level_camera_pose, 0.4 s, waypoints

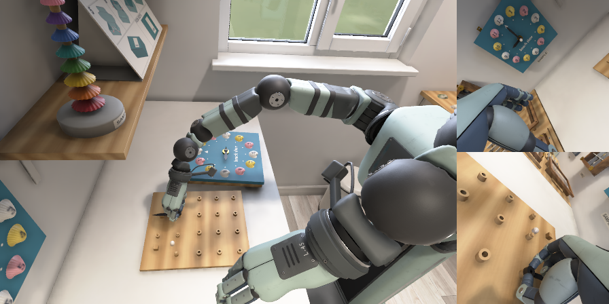R -107 653 431, 0 100 0, -32 0 -95, 3, tips 14 27 90, 15 49 91, 6 37 58, -9 34 52. L 66 338 123, 0 100 0, 98 0 19, 81, tips 13 10 103, 18 -89 104, 3 -89 105, -11 -90 102. Base. Camera 672, 4 67 74, 100 -7 0
R473663358500600500468500405003t500500500i500500500m500500500r500500500 L516585281500600500598500519081t500500500i500500500m500500500r500500500 B500500500

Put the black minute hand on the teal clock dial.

R473659358500600500468500405000t501505498i501493497m500500497r500501497
